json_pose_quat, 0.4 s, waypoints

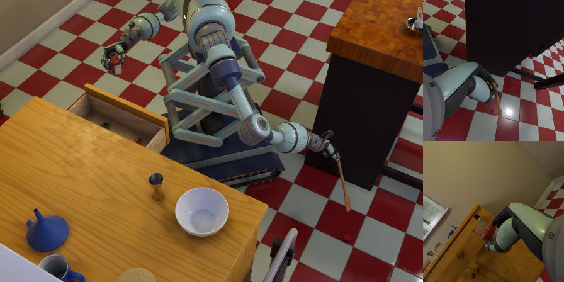R 424 -12 766, 0 100 -1, 100 0 5, 36, tips 15 21 124, 21 72 125, 4 72 126, -12 72 122. L -413 521 484, -53 56 -64, 34 83 44, 0, tips 16 -48 121, 22 -68 129, 4 -57 124, -10 -43 56. Camera 441 1560 2081, -17 -62 -77, -96 27 0
{"right": {"position": [0.424, -0.012, 0.766], "rotation": [0.487, -0.487, -0.515, -0.510], "gripper": 0.036, "thumb": [0.015, 0.021, 0.124], "index": [0.021, 0.072, 0.125], "middle": [0.004, 0.072, 0.126], "ring": [-0.012, 0.072, 0.122]}, "left": {"position": [-0.413, 0.521, 0.484], "rotation": [0.321, -0.090, -0.901, -0.277], "gripper": 0.000, "thumb": [0.016, -0.048, 0.121], "index": [0.022, -0.068, 0.129], "middle": [0.004, -0.057, 0.124], "ring": [-0.010, -0.043, 0.056]}}

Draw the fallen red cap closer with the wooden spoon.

{"right": {"position": [0.425, -0.012, 0.688], "gripper": 0.021, "thumb": [0.017, 0.044, 0.118], "index": [0.021, 0.061, 0.122], "middle": [0.004, 0.064, 0.123], "ring": [-0.012, 0.068, 0.121]}, "left": {"position": [-0.413, 0.521, 0.405], "rotation": [0.321, -0.090, -0.901, -0.278], "thumb": [0.018, -0.056, 0.117], "index": [0.021, -0.058, 0.126], "middle": [0.004, -0.059, 0.126]}}
